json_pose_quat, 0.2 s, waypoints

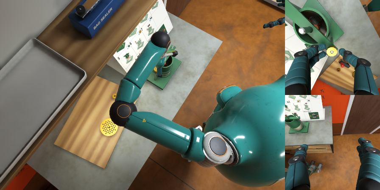R 320 -375 312, 66 25 -71, 35 -94 0, 126, tips 0 -75 146, 12 74 147, -12 74 147. L 460 145 160, -1 1 -100, -89 45 2, 33, tips 0 25 146, 12 -24 147, -12 -25 146. Base. Camera 159 435 1048, 25 -17 -95, -58 -81 -1
{"right": {"position": [0.320, -0.375, 0.312], "rotation": [0.069, -0.910, -0.161, -0.377], "gripper": 0.126, "thumb": [0.000, -0.075, 0.146], "index": [0.012, 0.074, 0.147], "middle": [-0.012, 0.074, 0.147]}, "left": {"position": [0.460, 0.145, 0.160], "rotation": [0.004, 0.525, -0.851, -0.006], "gripper": 0.033, "thumb": [0.000, 0.025, 0.146], "index": [0.012, -0.024, 0.147], "middle": [-0.012, -0.025, 0.146]}, "base": [0.000, 0.000, 0.000]}

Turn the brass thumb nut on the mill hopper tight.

{"right": {"position": [0.319, -0.375, 0.312]}, "left": {"position": [0.461, 0.144, 0.160], "rotation": [0.002, 0.727, -0.686, -0.007], "index": [0.012, -0.025, 0.147]}}
